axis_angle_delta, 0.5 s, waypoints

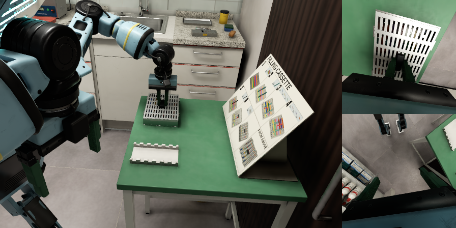R 365 8 294, 0 0 -100, 0 100 0, 110. L 205 615 52, 1 0 -100, -90 -44 -1, 18. Base. Camera 660 -203 629, -37 74 -56, 88 48 5

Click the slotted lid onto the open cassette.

right position: 0.0 0.1 0.0
left position: 0.0 0.0 -1.4; rotation: 0.29 0.84 -0.46 0.2; gripper: 0.0
base: 0.0 0.0 0.0
